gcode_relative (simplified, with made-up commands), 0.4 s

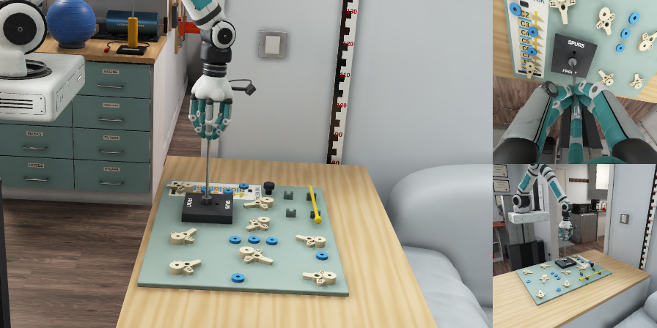R 480 187 235, -5 -7 -100, -65 -76 8, 12, tips 0 -14 146, 13 -7 147, 11 9 147, -5 12 146, -12 -2 146. Base. Camera 529 -1547 802, 3 94 -35, 100 -1 6

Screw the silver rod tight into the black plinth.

G91 G1 X0.2 Y3.9 Z-48.5 A-16.8 B12.9 C30.7 S33.7
M100 (thumb) 0.0 -6.6 0.0
M100 (index) 5.6 -0.1 -0.2
M100 (middle) 2.1 6.1 0.5
M100 (ring) -4.7 4.1 -0.2
M100 (little) -6.7 -2.7 -0.2
